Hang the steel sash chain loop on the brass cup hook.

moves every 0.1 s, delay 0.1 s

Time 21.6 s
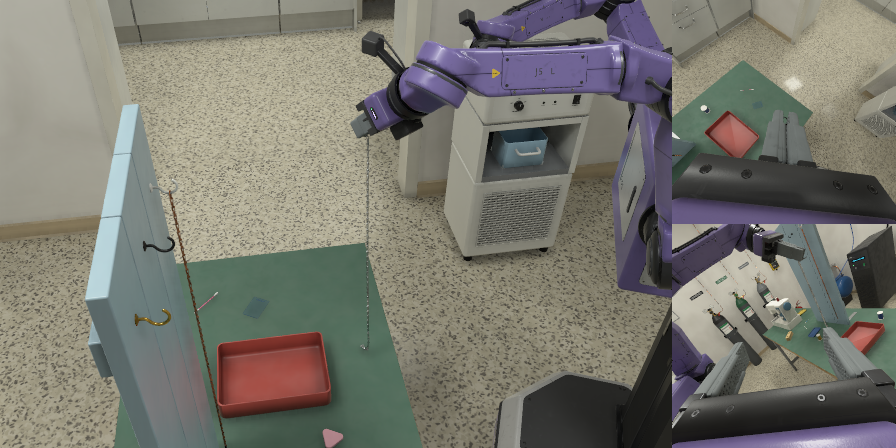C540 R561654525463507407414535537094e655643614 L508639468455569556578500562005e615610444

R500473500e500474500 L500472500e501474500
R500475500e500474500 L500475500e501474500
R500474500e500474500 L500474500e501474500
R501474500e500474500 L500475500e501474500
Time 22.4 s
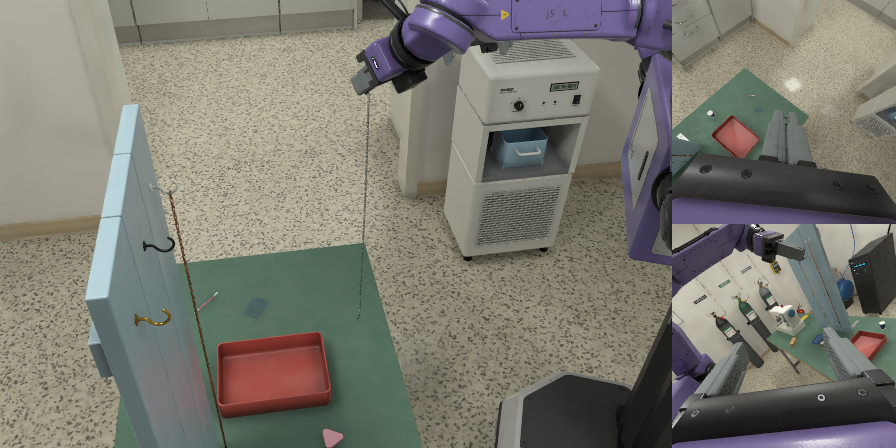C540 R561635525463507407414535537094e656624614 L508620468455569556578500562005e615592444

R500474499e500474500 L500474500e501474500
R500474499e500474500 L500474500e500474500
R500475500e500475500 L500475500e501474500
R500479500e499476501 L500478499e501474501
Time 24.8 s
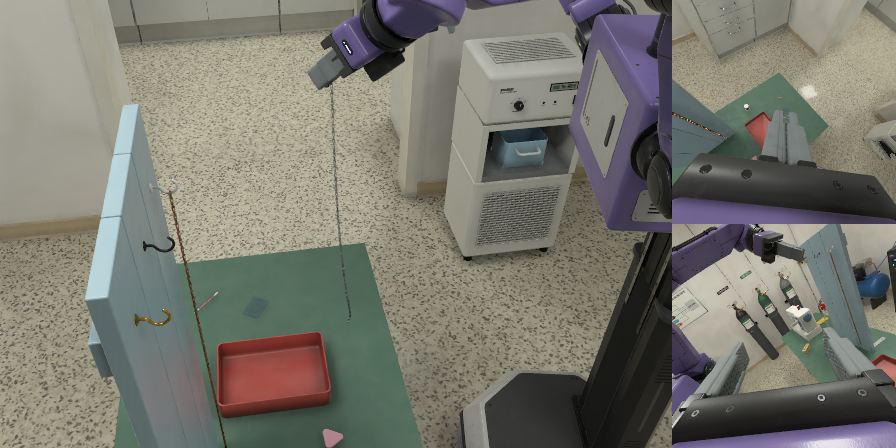C540 R530619503486507401408535516094e600606612 L492603435443569544561500579005e602573438

L499500498 B565505584
B565505585
B564505581
R502499498 B561505579
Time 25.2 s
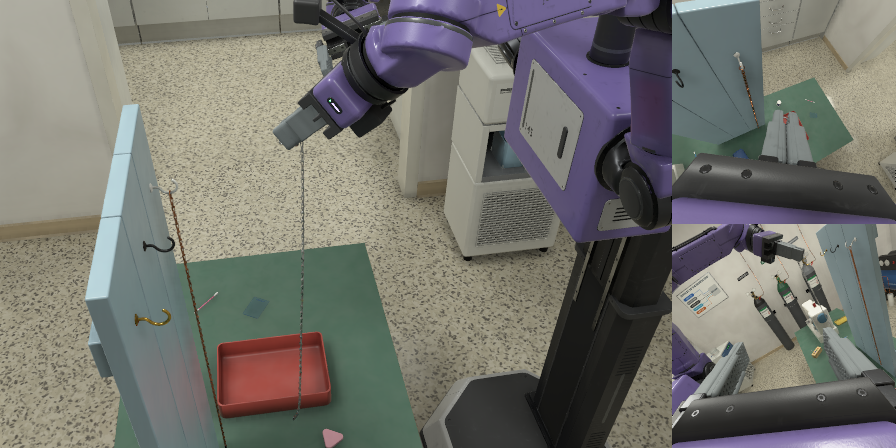C540 R502619471512507401407535491094e535606592 L483604395433570527538500592005e588573426

B558504574
B553504567
R502499501 B546503560
B539502550
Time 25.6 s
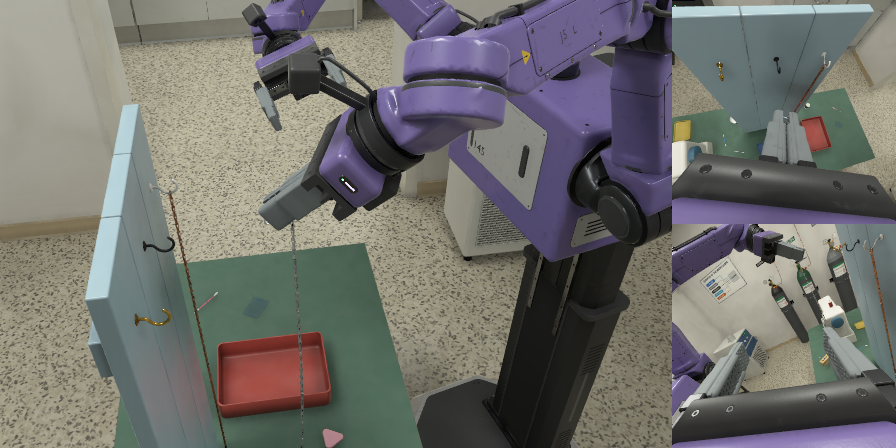C540 R488619444530507405410535474094e504606573 L484604366430569515520500598005e582573417

L502498502 B531502538
R503498503 B523501529
L502498504 B513501517
R502498504 L501498504
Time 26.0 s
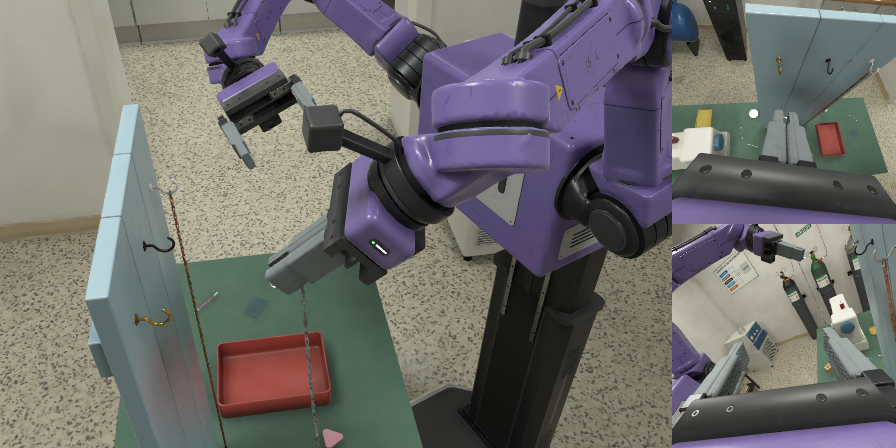C540 R481619424542507409414535463094e481606554 L487604346428569506508500600005e577573410

hold
R502499504
hold
L500501498
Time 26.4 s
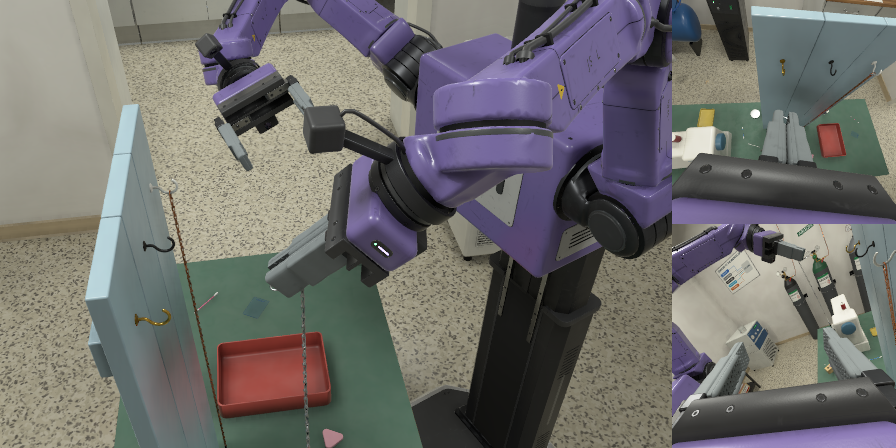C540 R481618425542507409414535463094e481606555 L487603347428569505508500600005e577573410

hold
hold
hold
hold
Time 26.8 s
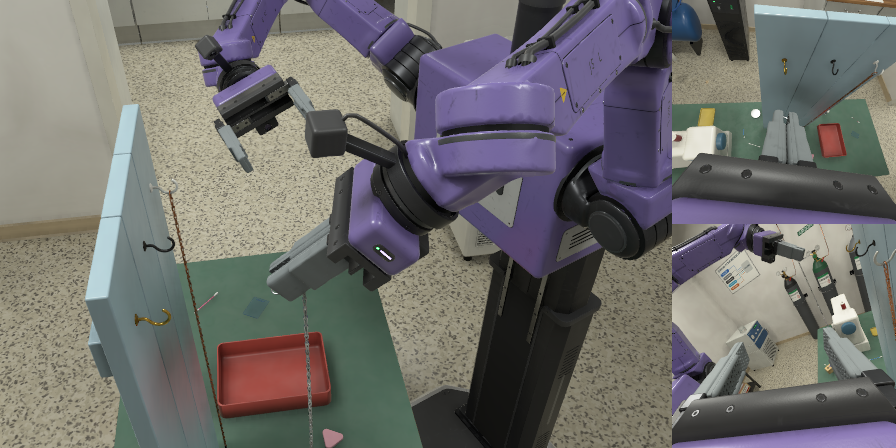C540 R481619424542507410414535463094e480607554 L487604346428569505507500600005e577573410

hold
hold
hold
B500500500
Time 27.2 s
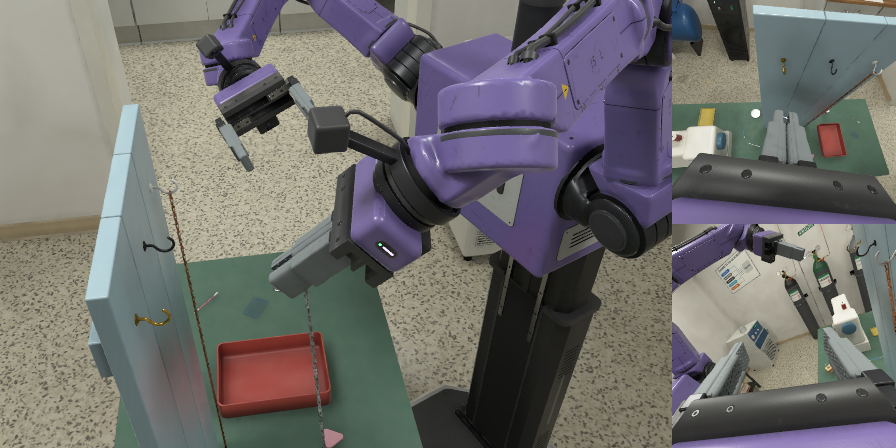C540 R482619424542507410414535463094e480607554 L487603346428569505507500600005e577573410

hold
hold
hold
hold
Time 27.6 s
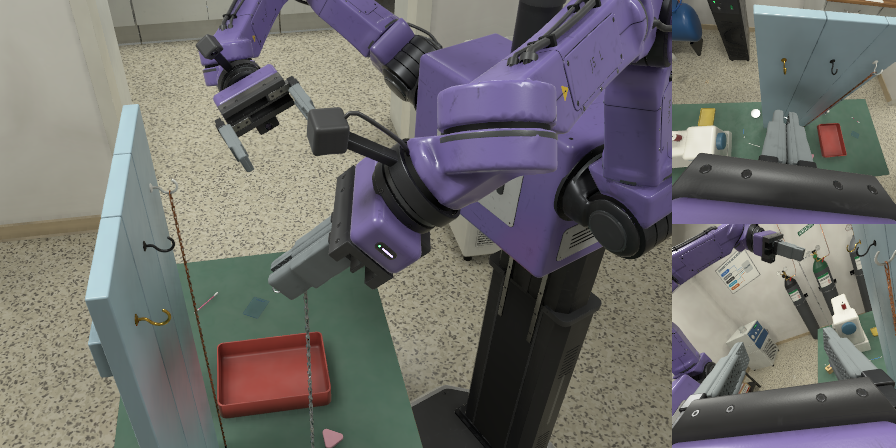C540 R482619424542507410414535463094e480607554 L487603346428569505507500600005e577573410

hold
hold
hold
hold
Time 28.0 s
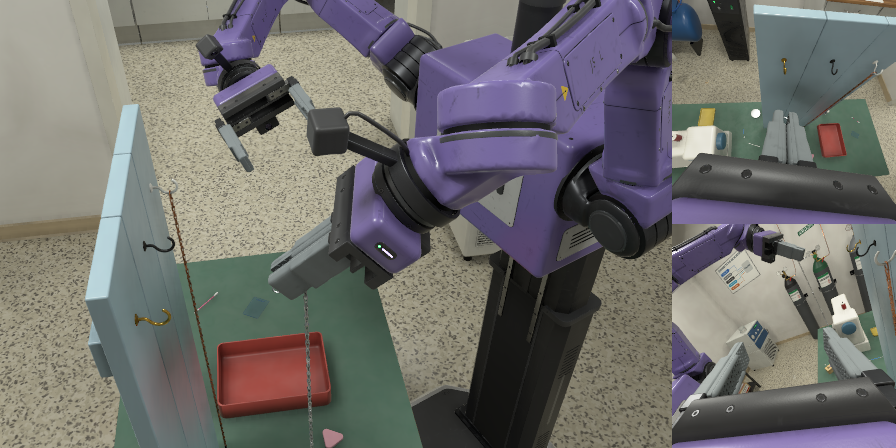C540 R481619424542507410414535463094e480607554 L487603346428569505507500600005e577573410

hold
hold
hold
hold
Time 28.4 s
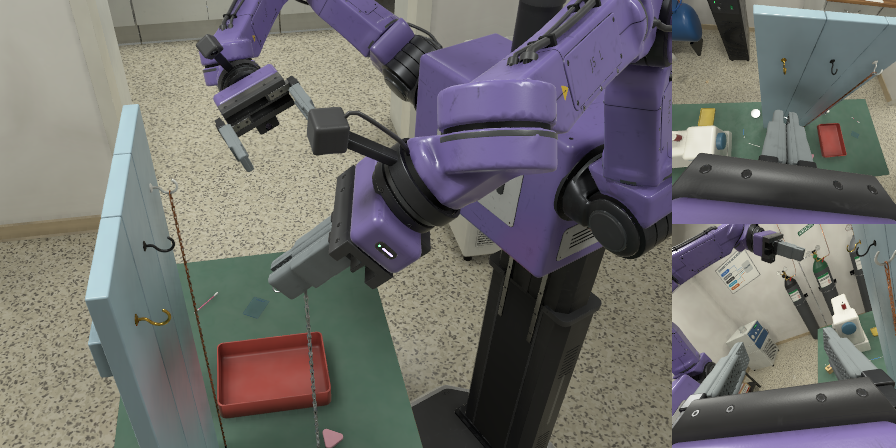C540 R482619424542507410414535463094e480607554 L487603346428569505507500600005e577573410

hold
hold
hold
hold
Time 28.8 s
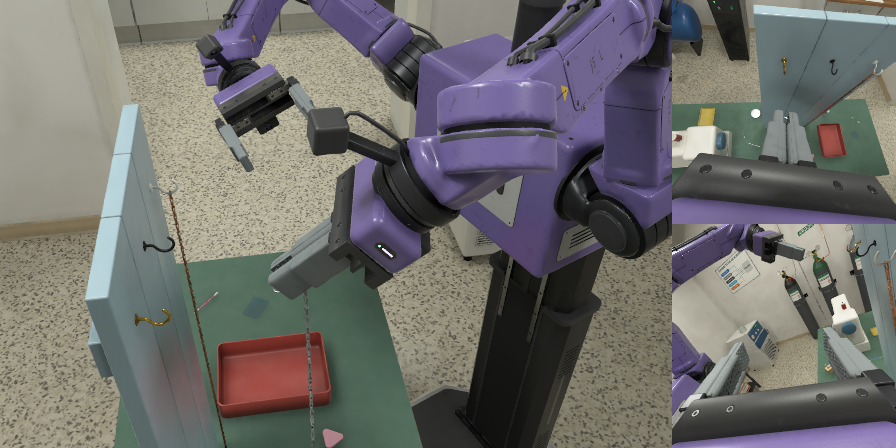C540 R482619424542507410414535463094e480607554 L487603346428569505507500600005e577573410

hold
hold
hold
hold
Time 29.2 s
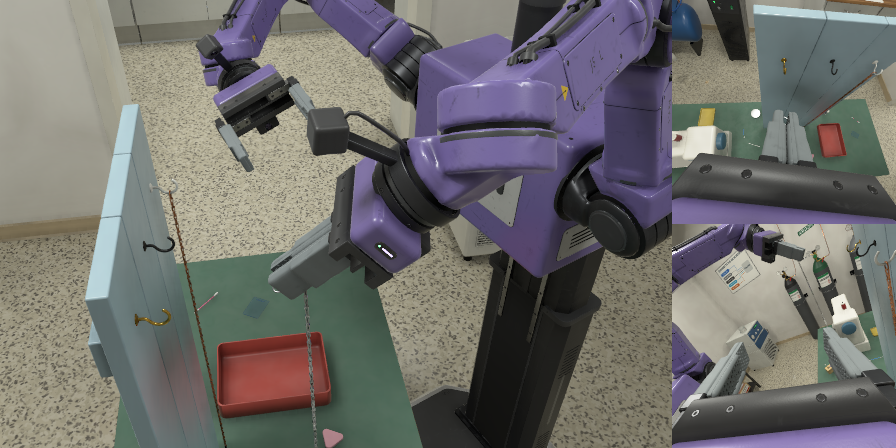C540 R481619424542507410414535463094e480607554 L487603346428569505507500600005e577573410

hold
hold
hold
hold
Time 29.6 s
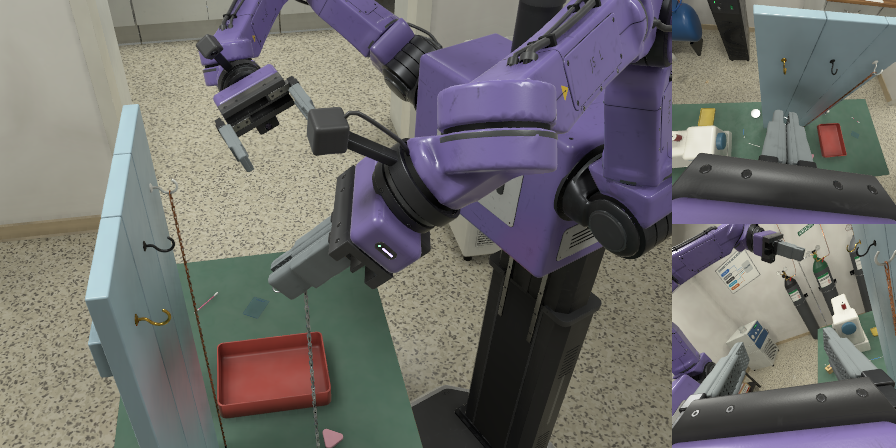C540 R482619424542507410414535463094e480607554 L487603346428569505507500600005e577573410

hold
hold
hold
hold
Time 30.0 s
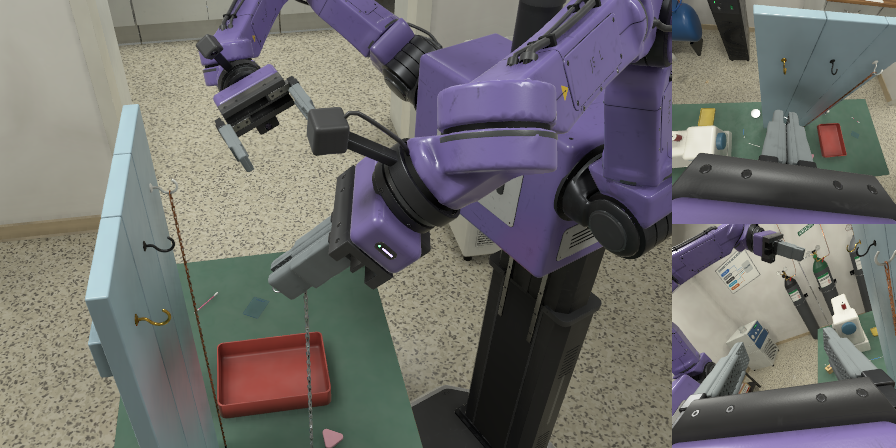C540 R482619424542507410414535463094e480607554 L487603346428569505507500600005e577573410

hold
hold
hold
hold
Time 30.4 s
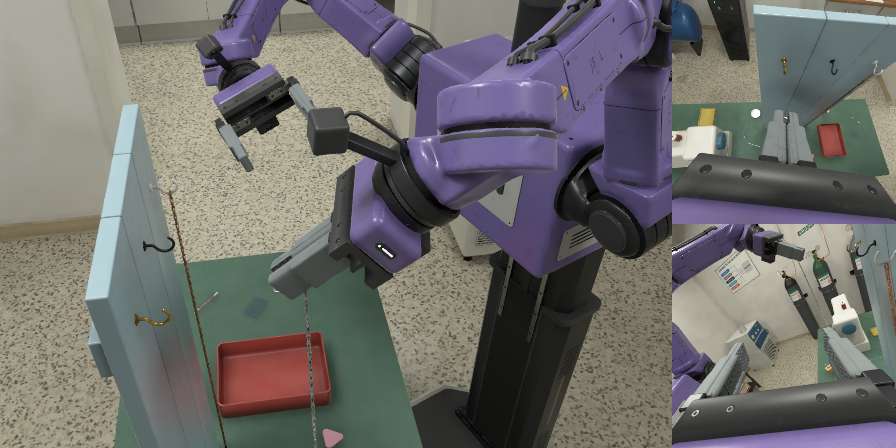C540 R482619424542507410414535463094e480607554 L487603346428569505507500600005e577573410

hold
hold
hold
hold
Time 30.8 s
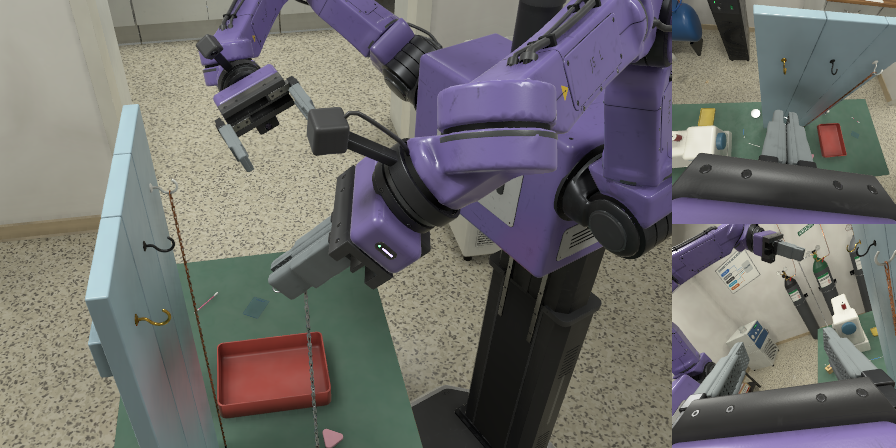C540 R482619424542507410414535463094e480607554 L487603346428569505507500600005e577573410

hold
hold
hold
hold
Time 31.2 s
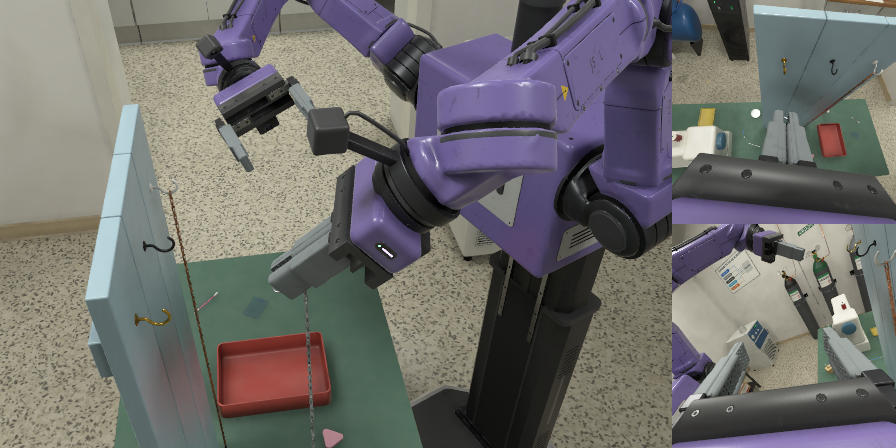C540 R482619424542507410414535463094e480607554 L487603346428569505507500600005e577573410

hold
hold
hold
hold
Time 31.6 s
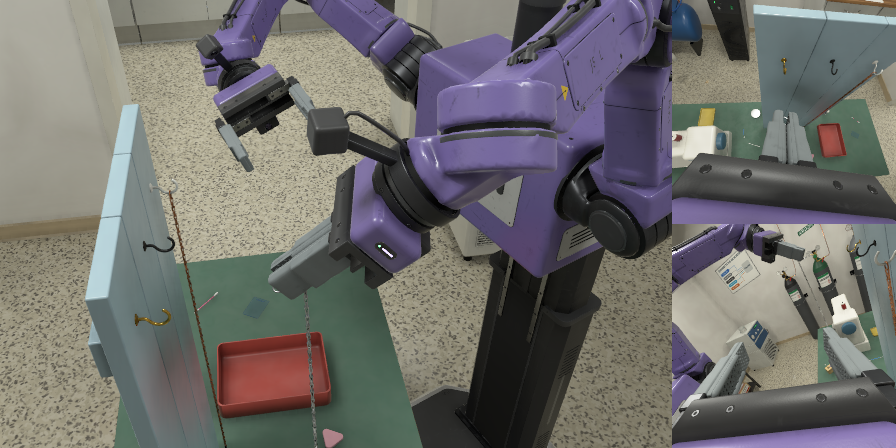C540 R481619424542507410414535463094e480607554 L487603346428569505507500600005e577573410

hold
hold
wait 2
L492501500500500499500
L483503500
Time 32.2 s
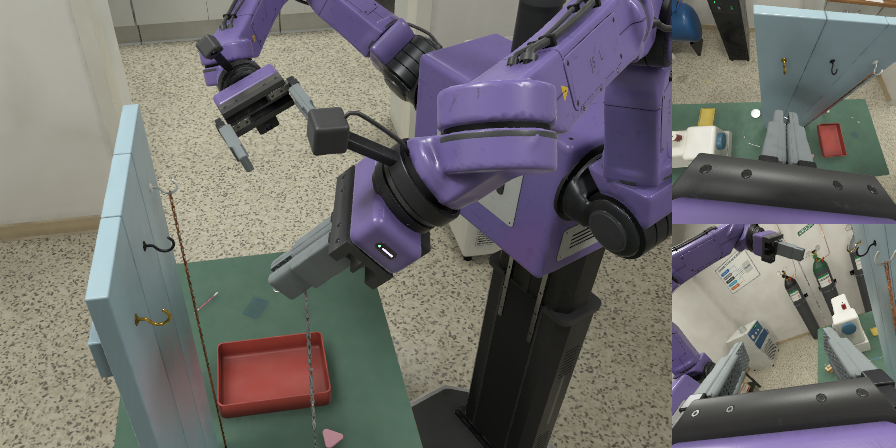C540 R481619424542507410414535463094e480607554 L487603346428569505507500600005e577573410

L471506500500501497500
L463508500500501497500
L460509500499501496500
L463508501499500497500
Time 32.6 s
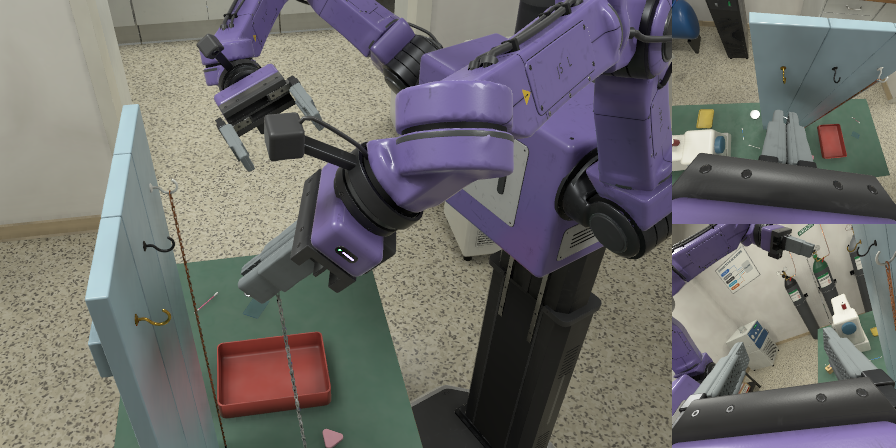C540 R482619424542507410414535463094e480607554 L477605346431572506508500600005e569577405

L471505501
L480503501500500499500
L490501501
L496501500
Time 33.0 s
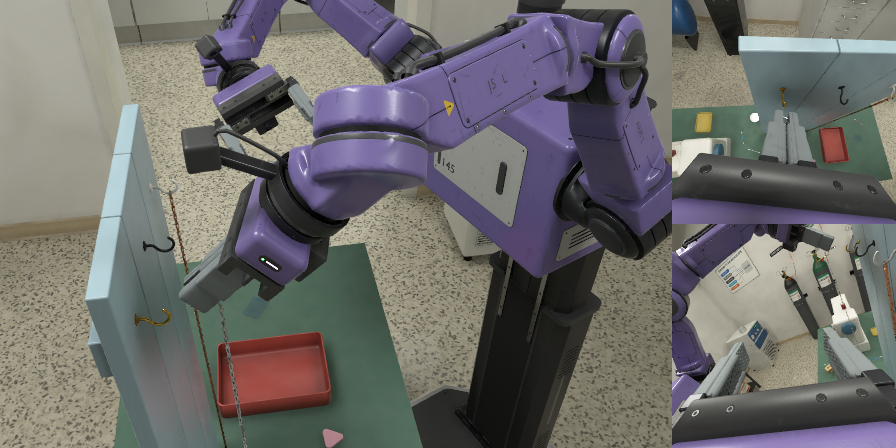C540 R481619424542507410414535463094e480607554 L467607346433574506509500600005e562581401

hold
hold
hold
hold
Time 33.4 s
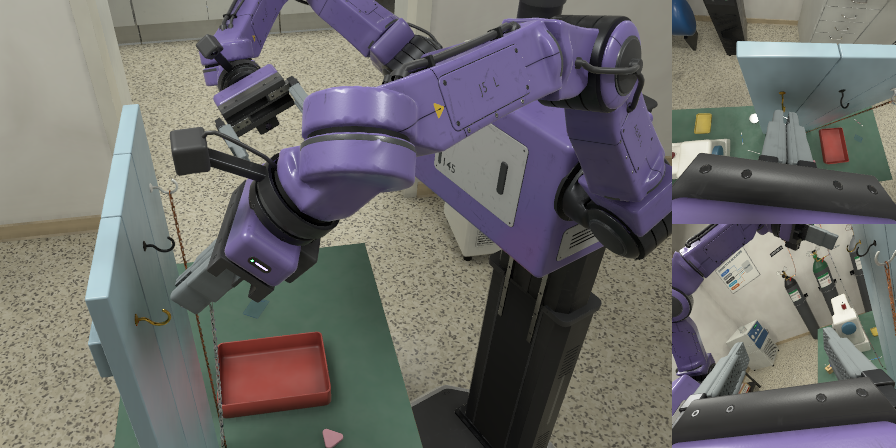C540 R482619424542507410414535463094e480607554 L466608346433574506509500600005e562581401

hold
hold
hold
hold
